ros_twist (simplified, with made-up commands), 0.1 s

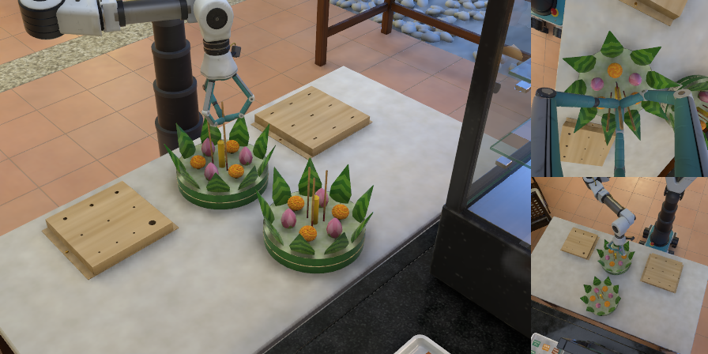R 543 -219 145, 9 -3 -100, 98 -16 9, 0, tips 0 -6 166, 5 3 167, -6 4 167. Base. Camera 1621 -1030 1056, -59 52 -62, 66 75 -1

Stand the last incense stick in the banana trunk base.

twist: {linear: {x: 0.002, y: -0.006, z: -0.002}, angular: {x: 0.00, y: 0.00, z: 0.00}}
gripper: {position: 0.000}
thumb: {thumb_x: 0.000, thumb_y: 0.000, thumb_z: 0.000}
index: {index_x: 0.000, index_y: 0.000, index_z: 0.000}
middle: {middle_x: 0.000, middle_y: 0.000, middle_z: 0.000}
cmd_vel: {linear: {x: 0.000, y: 0.000}, angular: {z: 0.00}}
